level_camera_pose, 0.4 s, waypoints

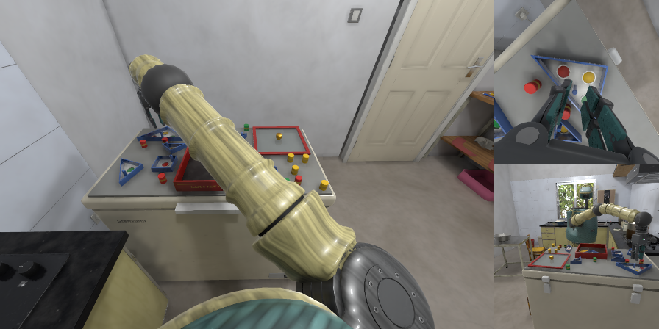R -443 433 847, 0 100 -1, 80 0 60, 28. Base. Head -43 40. Camera 1386, 0 64 77, 100 0 0
R389608462500600499580500560028 B500500500 E500500

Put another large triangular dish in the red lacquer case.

R387612463500600500580500560028
